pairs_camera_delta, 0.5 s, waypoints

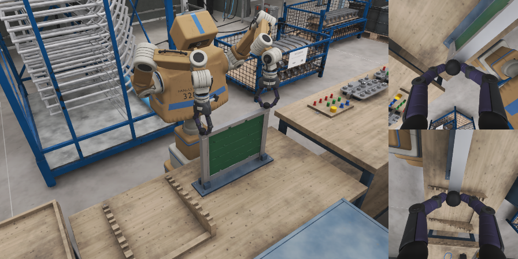R 38 2 1215, 5 82 57, 62 43 -66, 24, tips 0 -20 146, 0 21 146. L 344 -119 1362, 5 82 57, -98 -6 17, 25, tips 0 21 146, 0 -21 147. Base. Camera 1779, -5 -82 -57

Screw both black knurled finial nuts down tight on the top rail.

R: position x=-29 y=-55 z=-11 rotation rx=-0.1 ry=+0.1 rz=+0.2 grip=+27 thumb thumb_x=+0 thumb_y=-14 thumb_z=+0 index index_x=+0 index_y=+12 index_z=+0 | L: position x=-16 y=-62 z=-2 rotation rx=+0.0 ry=+0.4 rz=+0.3 grip=+25 thumb thumb_x=+0 thumb_y=+12 thumb_z=+0 index index_x=+0 index_y=-12 index_z=+0
